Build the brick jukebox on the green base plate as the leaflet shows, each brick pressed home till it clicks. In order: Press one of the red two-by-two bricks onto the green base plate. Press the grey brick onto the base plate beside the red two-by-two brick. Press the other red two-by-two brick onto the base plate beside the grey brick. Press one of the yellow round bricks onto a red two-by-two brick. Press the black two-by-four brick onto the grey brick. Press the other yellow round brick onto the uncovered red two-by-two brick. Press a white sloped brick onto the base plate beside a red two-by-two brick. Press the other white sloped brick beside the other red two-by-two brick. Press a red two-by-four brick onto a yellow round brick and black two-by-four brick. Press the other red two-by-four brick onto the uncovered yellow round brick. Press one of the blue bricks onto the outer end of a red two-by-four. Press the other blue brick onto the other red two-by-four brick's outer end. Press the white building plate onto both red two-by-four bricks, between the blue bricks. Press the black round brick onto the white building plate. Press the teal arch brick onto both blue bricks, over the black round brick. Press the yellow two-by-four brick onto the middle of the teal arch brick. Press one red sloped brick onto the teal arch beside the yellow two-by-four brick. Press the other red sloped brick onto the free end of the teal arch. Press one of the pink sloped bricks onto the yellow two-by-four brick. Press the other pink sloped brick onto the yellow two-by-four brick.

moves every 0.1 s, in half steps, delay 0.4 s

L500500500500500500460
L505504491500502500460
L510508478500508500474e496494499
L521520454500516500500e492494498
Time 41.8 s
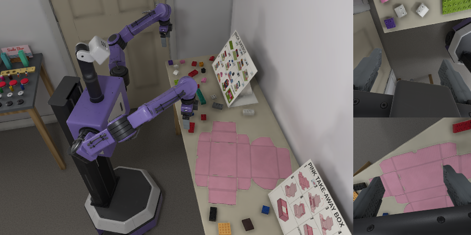C548 R496795510500600500519500598094e432742455 L463810692500600500481500402094e392787661

L535530427500526500500e498500499
L547542403500534500500e510510503
L555546389500540500500e515520504
L557550383498542499500
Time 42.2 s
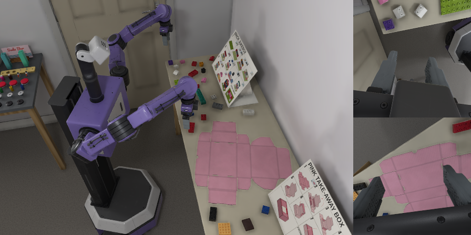C548 R496795510500600500519500598094e432742456 L464812689500600500477500403048e391787660

L557550383498542499500
L557550383498542499500
L557550381500542500500
L557552381500542500500
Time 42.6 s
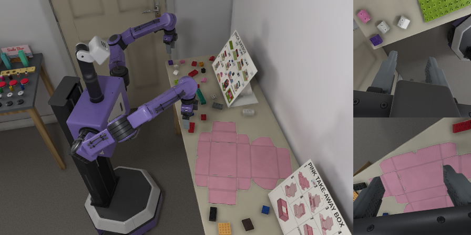C548 R496795510500600500519500598094e432742456 L473819672500600501458500409048e393789661

L557550381500542500500
L557550381498542499500
L557550381498542499500
L556552380498542499500
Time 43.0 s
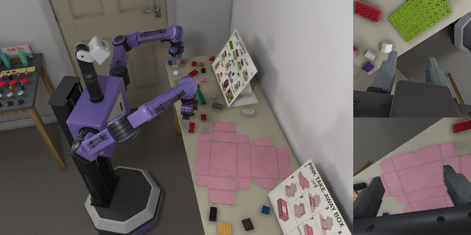C548 R496795510500600500519500598094e432742456 L482827653500600501437500422048e401791662

L557552381500542500500
L557550381500544500500
L557550381501544498500
L557550383499542498500
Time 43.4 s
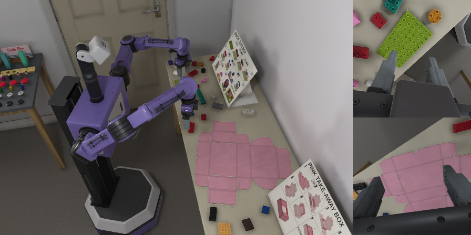C548 R496795510500600500519500598094e432742456 L492836634500600500421500439048e413791661

L557552383499542498500
L557550383498542499500
L557552381500542500500
L559550383500542500500
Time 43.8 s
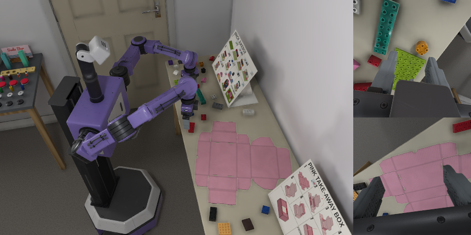C548 R496795510500600500519500598094e432742456 L501844614499600501408500461048e430791657

L558550387501540498500
L550542402499534498500
L537532425499526498500
L523520452499516498500
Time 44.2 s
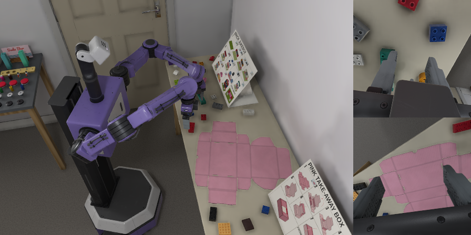C548 R496795510500600500519500598094e432742456 L510853595499600501401499484048e447793648

hold
hold
L501500498500502500500
hold
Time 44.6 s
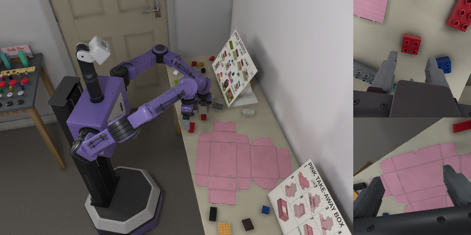C548 R496795510500600500519500598094e432742456 L517859581500600500400500501048e458794639

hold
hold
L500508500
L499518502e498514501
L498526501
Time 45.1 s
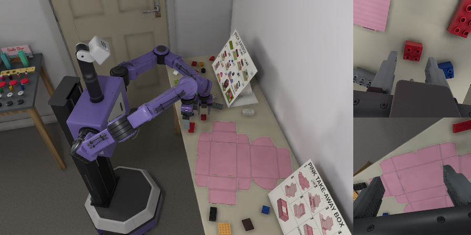C548 R496795510500600500519500598094e432742456 L518859580500600500400500502048e458795638

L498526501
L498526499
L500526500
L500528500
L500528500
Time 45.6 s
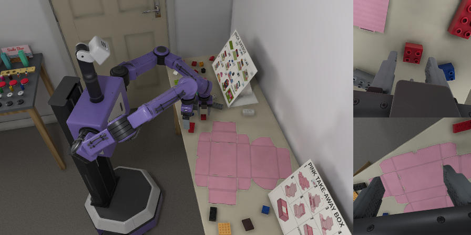C548 R496795510500600500519500598094e432742456 L518862580500600500400500502048e458797638

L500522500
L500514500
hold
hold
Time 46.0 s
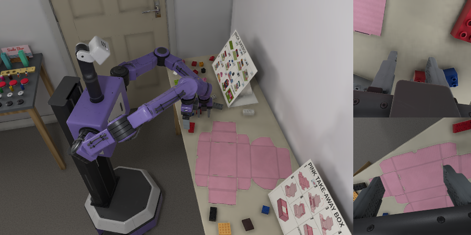C548 R496795510500600500519500598094e432742456 L518867580500600500400500502048e458798638

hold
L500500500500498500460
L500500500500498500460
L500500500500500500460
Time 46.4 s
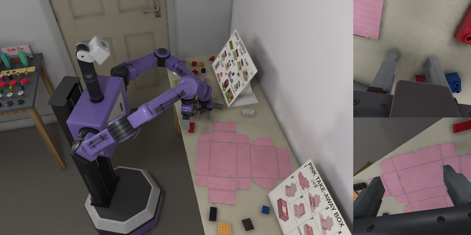C548 R496795510500600500519500598094e432742456 L518869580500600500400500502048e459799637

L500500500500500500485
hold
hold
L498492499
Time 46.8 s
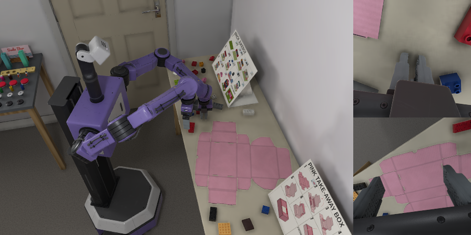C548 R496795510500600500519500598094e432742456 L518869580500600500400500502002e459799637

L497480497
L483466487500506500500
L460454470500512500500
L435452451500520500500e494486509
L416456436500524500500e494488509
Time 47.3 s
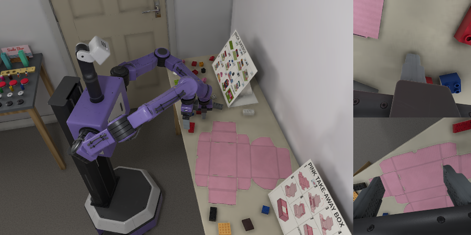C548 R496795510500600500519500598094e432742456 L517868580500600500400500502000e458798638

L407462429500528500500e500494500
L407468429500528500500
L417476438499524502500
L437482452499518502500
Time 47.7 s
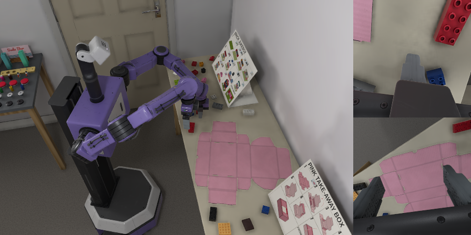C548 R496795510500600500519500598094e432742456 L509861573500600500401500511000e457796639

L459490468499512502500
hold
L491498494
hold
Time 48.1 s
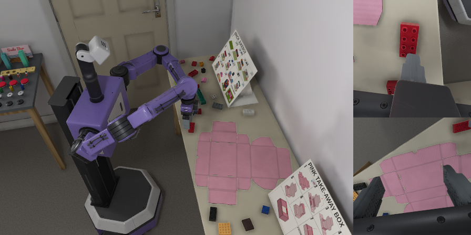C548 R496795510500600500519500598094e432742455 L495856563500600500403500524000e458794638

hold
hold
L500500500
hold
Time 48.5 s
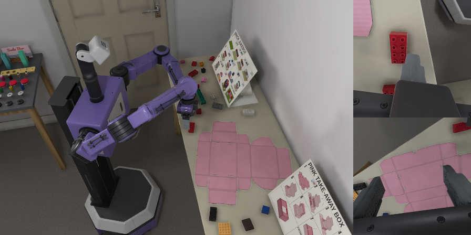C548 R496795510500600500519500598094e432742455 L492856561500600500404500527000e459794637

hold
L507502512500498500539
L515504527500494500500
L531508554500488500500
L545510579500482500500
L558512599500476500500e458506540
L564514609500474500500e459510536
L563518611500474500500
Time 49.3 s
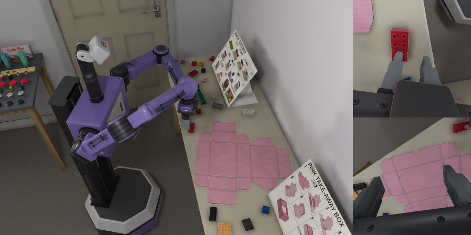C548 R496795510500600500519500598094e432742455 L495856564500600500403500525039e457794639

L558520605500476500500
L544522581502482499500
L529522554502488499500
L515516527
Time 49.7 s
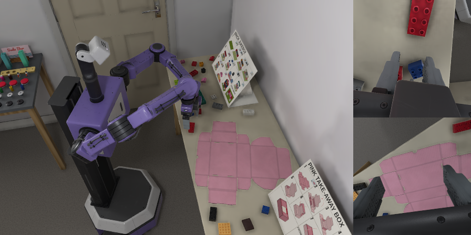C548 R496795510500600500519500598094e432742455 L505858581500600500401500511039e451795645

L507508512500496500500
hold
hold
hold
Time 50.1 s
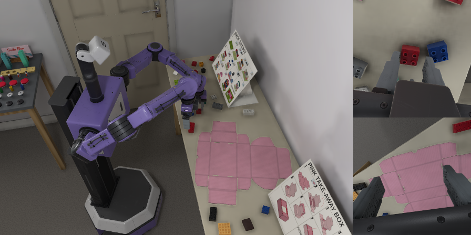C548 R496795510500600500519500598094e432742455 L510862592500600500400500503039e448795647

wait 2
L501510498
L501522498
L500534500
L500536500
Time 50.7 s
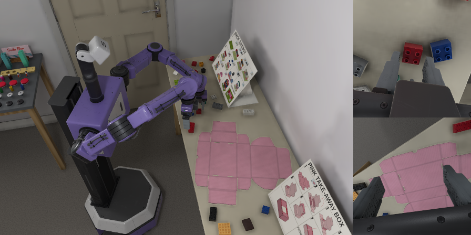C548 R496795510500600500519500598094e432742455 L511862593500600500400500502039e448795647

L500528500
L500516500
L498508499
hold
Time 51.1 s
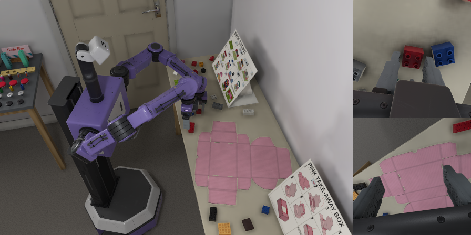C548 R496795510500600500519500598094e432742455 L511867592500600500400500501039e449796647

hold
L500500500501500498461
hold
hold
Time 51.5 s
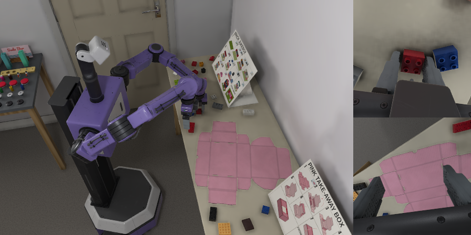C548 R496795510500600500519500598094e432742455 L511869592500600500400500502039e449797646

L500500500500500500500
L500496500
L500482500
L497464495
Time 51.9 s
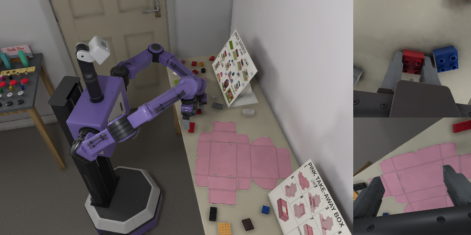C548 R496795510500600500519500598094e432742455 L511869592500600500400500502031e449797647

L484438481500506500500
L467420460500512500500
L443430435500520500500e503488497
L424454413499526502500e510494492
L413482400499530502500e521500483
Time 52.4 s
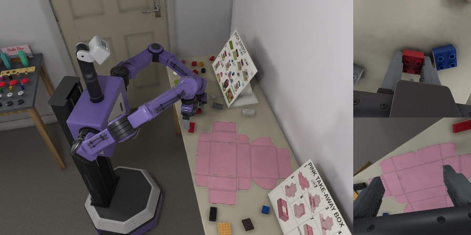C548 R496795510500600500519500598094e432742455 L511866592500600500400500502031e448795647

L413496400499530502500e527502478
L428502416499524502500
L447502438500518500500
L468502464
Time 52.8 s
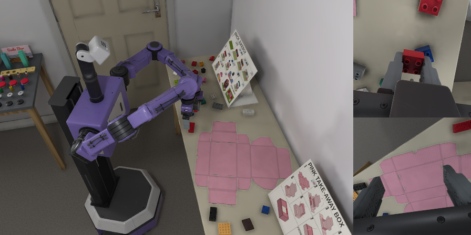C548 R496795510500600500519500598094e432742456 L501855581501600500401501513031e449794646

hold
hold
hold
hold
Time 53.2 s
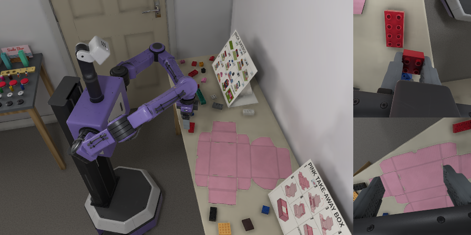C548 R496795510500600500519500598094e432742456 L490855568500600500403500526031e453794643

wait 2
B500500502
B500500510
B500500521
B500500533
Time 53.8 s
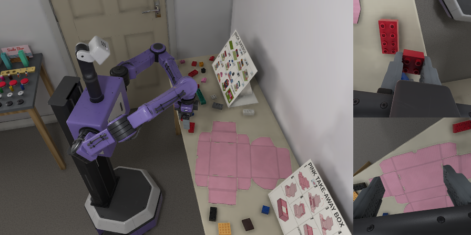C548 R496795510500600500519500598094e432742455 L489856567500600500404500527031e454794643

B500500543
R499500504 L499500504 B500500553
B500500561
L497500501 B500500567
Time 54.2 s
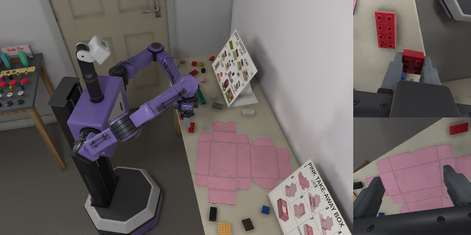C548 R497795517500600500514500599094e436742459 L487856573500600500402500522031e447794647

R499498502 B500500572
B500500577
B500500580
R499500502 L499500502 B500500580
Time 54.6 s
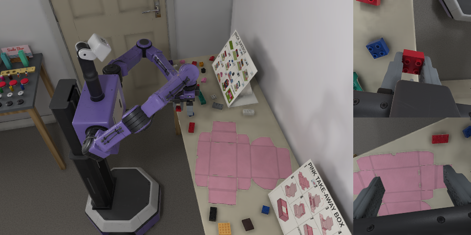C548 R498795538500600500497500600094e448742471 L478856592500600500400500504031e426794658

B500500579
B500500577
B500500574
B500500568
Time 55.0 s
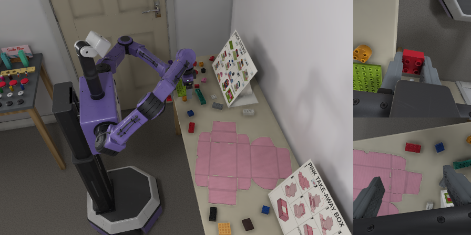C548 R493795567500600500473500596094e460742489 L461856614500600500402500481031e395794666

B500500561
R500500497 B500500552
L501498497 B500500544
B500500534
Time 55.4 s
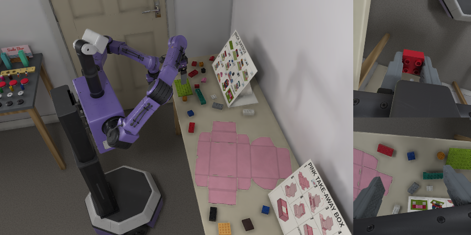C548 R482795592500600500453500588094e468742509 L441856631500600500408500460031e365794667

L503500498 B500500523
R503498496 L504500498 B500500511
B504500502
B513500496
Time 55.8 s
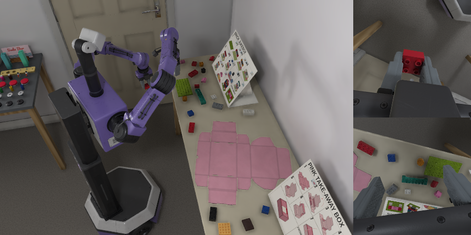C548 R473795606500600500441500581094e470742522 L427856639500600500415500448031e347794665

R504502500 B526500493
B538500491
B549499488
B557499486
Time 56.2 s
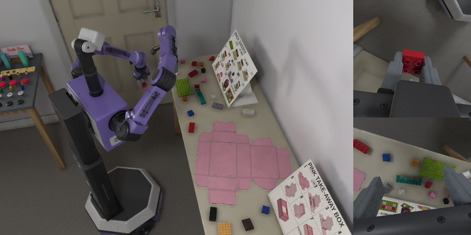C548 R473794608500600500440500580094e472742524 L426855641501600501416501446031e347794665

B562499486
B564499487
B564499485
B561499486
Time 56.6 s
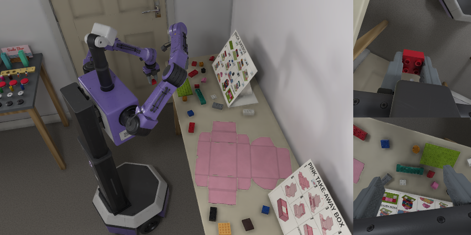C548 R492795616500600500443500582094e488742533 L447856651500600500414500449031e367794678

B555499488
B547499490
B536500492
B524500495
